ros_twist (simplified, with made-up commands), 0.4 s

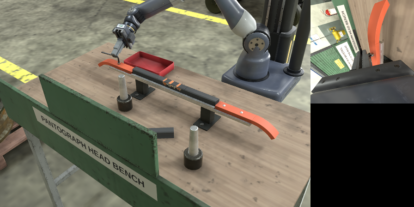R 502 -430 139, 87 19 -45, -44 -6 -89, 5. Base. Camera 1291 498 744, -60 -54 -59, -64 76 -5

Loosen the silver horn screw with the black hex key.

twist: {linear: {x: 0.026, y: -0.003, z: 0.000}, angular: {x: 0.00, y: 0.00, z: 1.10}}
gripper: {position: 0.000}
cmd_vel: {linear: {x: 0.000, y: 0.000}, angular: {z: 0.000}}
